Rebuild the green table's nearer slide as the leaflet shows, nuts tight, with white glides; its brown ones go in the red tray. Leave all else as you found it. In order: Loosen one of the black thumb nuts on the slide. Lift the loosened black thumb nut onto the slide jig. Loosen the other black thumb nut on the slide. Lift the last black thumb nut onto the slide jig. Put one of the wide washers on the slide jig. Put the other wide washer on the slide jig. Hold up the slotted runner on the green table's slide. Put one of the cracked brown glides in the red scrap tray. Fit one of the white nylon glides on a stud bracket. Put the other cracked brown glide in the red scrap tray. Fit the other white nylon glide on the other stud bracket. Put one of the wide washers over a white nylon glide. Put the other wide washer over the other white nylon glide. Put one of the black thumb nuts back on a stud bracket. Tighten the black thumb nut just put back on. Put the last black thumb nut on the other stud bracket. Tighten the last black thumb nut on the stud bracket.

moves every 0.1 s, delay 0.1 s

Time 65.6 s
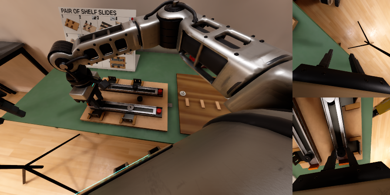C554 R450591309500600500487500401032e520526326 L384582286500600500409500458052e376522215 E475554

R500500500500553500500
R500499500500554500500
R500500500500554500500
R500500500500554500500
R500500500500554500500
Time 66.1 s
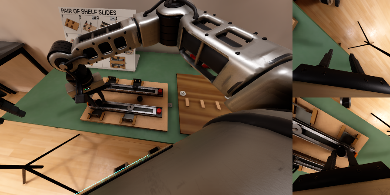C554 R450591309500600500411500454032e519524326 L384582286500600500409500458052e376522215 E475554

R500500500500554500500
R500500500500554500500
R500500500500554500500
R500500500500554500500
R500500500500554501500
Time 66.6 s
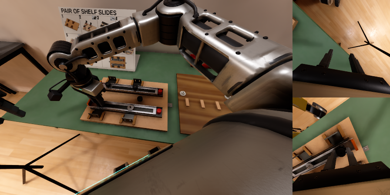C554 R450591309500600500413500550032e519523325 L384582286500600500409500458052e376522215 E475554

R500500500500554501500
R500500500500555500500
R500500500500555500500
R500500500500554500500e499494499
R500500500500554500500
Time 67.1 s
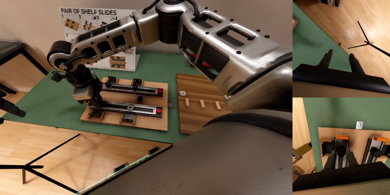C554 R450591309500600500495500600032e519522325 L384582286500600500409500458052e376522215 E475554

R500500500500554500500
R500500500500554500500
R500499500500554500500
R500500500500554500500
R500500500500554500500
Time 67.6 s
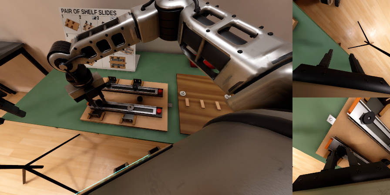C554 R450591309500600500581500558032e518520325 L384582286500600500409500458052e376522215 E475554

R500500500500554500500
R500500500500551500500
R500500500500532500500
R500500500500512500500
hold
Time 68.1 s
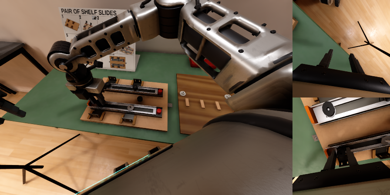C554 R450592309500600500599500484032e518518324 L384582286500600500409500458052e376522215 E475554

R500500500500500500483
hold
hold
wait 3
R500500500500477500500
R500500500500455500500
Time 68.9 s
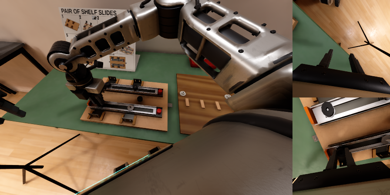C554 R450592309500600500599500483024e518518324 L384582286500600500409500458052e376522215 E475554

R500500500500446501500e502500501
R501500500500445501500
R501500500500445500500
R500500500500445500500
R501500500500445500500
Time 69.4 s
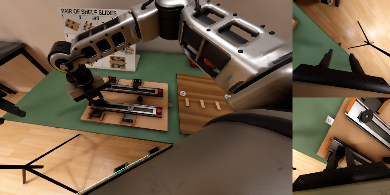C554 R450592309500600500572500569023e519519325 L384582286500600500409500458052e376522215 E475554

R501500500500445500500
R500500500500445499500
R500500500500445499500
R500500500500445500500
R501500500500445500500
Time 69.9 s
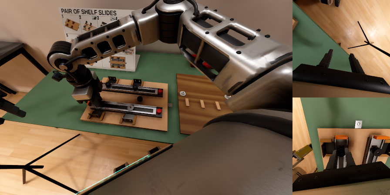C554 R450592309500600500480500598023e519522325 L384582286500600500409500458052e376522215 E475554

R501500500500445500500
R500500500500445500500
R500500500500445499500
R500500500500445499500
R501500500500445500500
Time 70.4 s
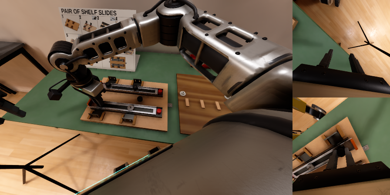C554 R450592309500600500406500535023e519524326 L384582286500600500409500458052e376522215 E475554

R501500500500445500500
R501500500500445500500
R501500500501445500500e500498500
R501500500501445500500
R500500500501445499500
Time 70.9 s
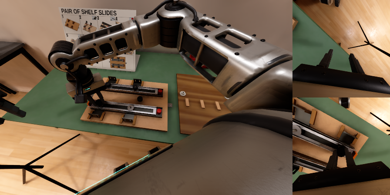C554 R450592309499600500421499439023e520525326 L384582286500600500409500458052e376522215 E475554

R501500500500445499500
R501499500500449499500
R500498500501468500500
R500497500501488500500
R500497500
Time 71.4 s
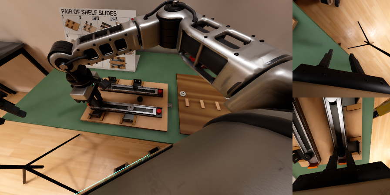C554 R450591309500600500498500400023e520525326 L384582286500600500409500458052e376522215 E475554

hold
hold
hold
R500495500
R500489501500504500500
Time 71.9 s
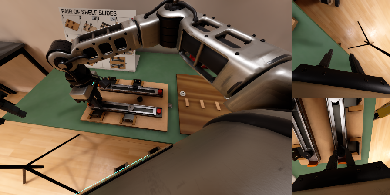C554 R450591309500600500498500400023e520525326 L384582286500600500409500458052e376522215 E475554

R497486509500522500500
R492489518499542500500
R487498528499552500500
R485508534500554500500
R489518527500554500500
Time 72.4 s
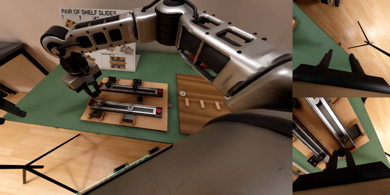C554 R446587318500600500441500420023e518523325 L384582286500600500409500458052e376522215 E475554

R494523514501550501500
R498520505501531501500
R499514501500511500500
R500509501500502500500
R500507500500500500511
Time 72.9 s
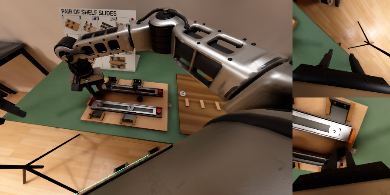C554 R444596324500600500406500465023e515528324 L384582286500600500409500458052e376522215 E475554

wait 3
R500500500
hold
hold
R500497500
R500493500
R500489500
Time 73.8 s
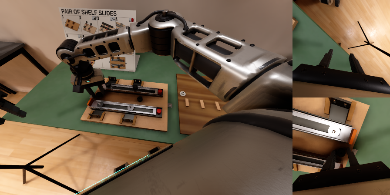C554 R444597324500600500406500465034e515529323 L384582286500600500409500458052e376522215 E475554

R500487499500502500505
R502483496500509500500
R504479492500517500500e505485502
R509483480500520500500e508483503
R513490470500521500500
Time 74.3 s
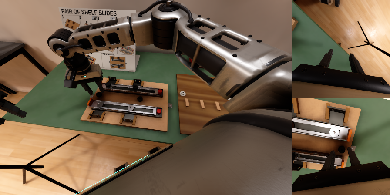C554 R445589322500600500403500478039e516524324 L384582286500600500409500458052e376522215 E475554

R513498470500521500500
R510504477500520500500
R506507487499514500500
R502507494499506500500
hold
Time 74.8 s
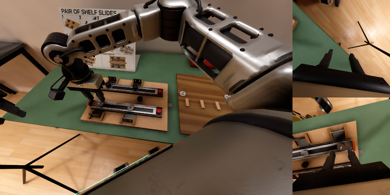C554 R450587309499600500401499512039e520520326 L384582286500600500409500458052e376522215 E475554

hold
R500500500
hold
R500501500
R500507500
R500513500
R500515500
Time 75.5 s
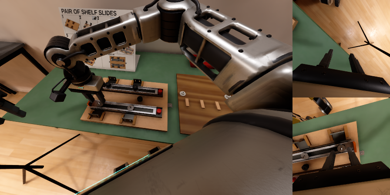C554 R450590309500600500401500513039e520522326 L384582286500600500409500458052e376522215 E475554

R499513500
hold
R500503500
hold
R501500500500501499483
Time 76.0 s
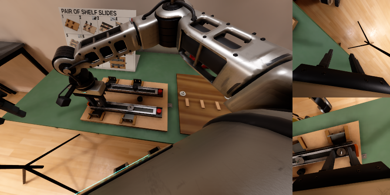C554 R450595309500600500401500513039e519524325 L384582286500600500409500458052e376522215 E475554

hold
R500500500500500500500
hold
hold
R500499500500500500495
hold
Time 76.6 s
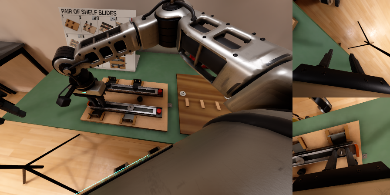C554 R450595309500600500401500513027e519524325 L384582286500600500409500458052e376522215 E475554

hold
hold
R500497500
R500492500
R500487500
R500485501
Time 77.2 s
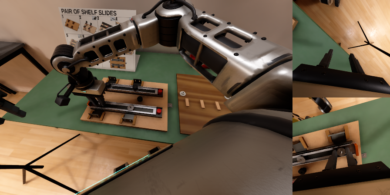C554 R450593309500600500401500513027e519524325 L384582286500600500409500458052e376522215 E475554

R504484508
R509487516
R515497526
R517508531
R513519523
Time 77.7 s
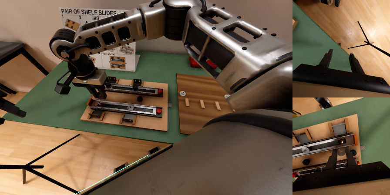C554 R454587315500600500401500513027e524521327 L384582286500600500409500458052e376522215 E475554

R506524511
R502520504
R500514501
R500510500
R500507500500500500512
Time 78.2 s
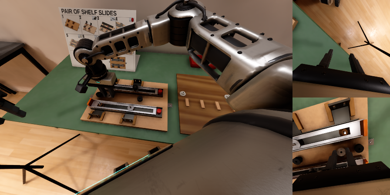C554 R457597322500600500401500513027e527526329 L384582286500600500409500458052e376522215 E475554

hold
hold
hold
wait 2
R500496500
R500491500
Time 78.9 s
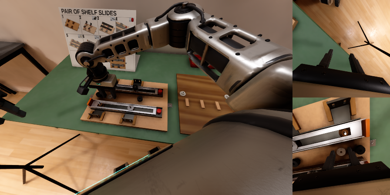C554 R457598322500600500401500513039e527527329 L384582286500600500409500458052e376522215 E475554

R500486500
R501483499
R506480496
R514479491
R527482483
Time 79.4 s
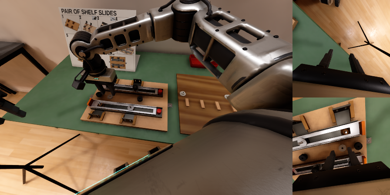C554 R459590321500600500401500513039e529523329 L384582286500600500409500458052e376522215 E475554

R537487476e529485505
R542494473
R542499473
R536504477
R527507483
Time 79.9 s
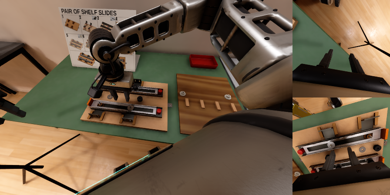C554 R479585308500600500401499513039e544517332 L384582286500600500409500458052e376522215 E475554

R516509490
R507508495
R502505498
hold
hold
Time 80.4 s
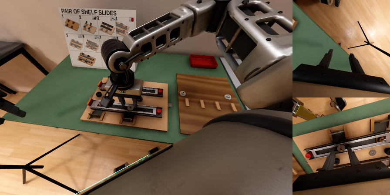C554 R485588304500600500401500513039e549518332 L384582286500600500409500458052e376522215 E475554

hold
R500507500
R500514500
R500515501
R500512501
R500507500
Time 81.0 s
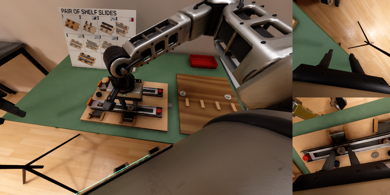C554 R485593304500600500401500513039e549520333 L384582286500600500409500458052e376522215 E475554

R500503500
hold
R500500500500500500483
hold
hold
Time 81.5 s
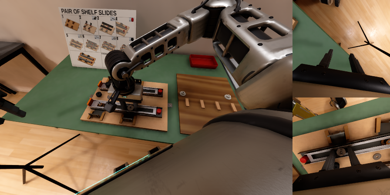C554 R485595304500600500401500513037e549522333 L384582286500600500409500458052e376522215 E475554

hold
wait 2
R500496500
R500492500
R500488500
R500485502
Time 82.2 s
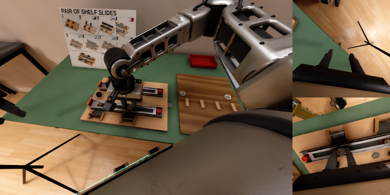C554 R485592304500600500401500513027e549520333 L384582286500600500409500458052e376522215 E475554

R498484509
R495486518
R492497528
R492509534e499504500
R494519526
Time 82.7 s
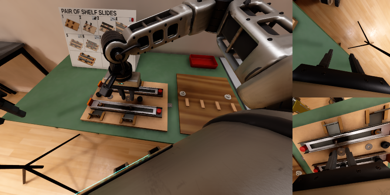C554 R482588313500600500401500513027e550518332 L384582286500600500409500458052e376522215 E475554

R496522513
R499520504
R500515501
R500510500
R500507499500500500512
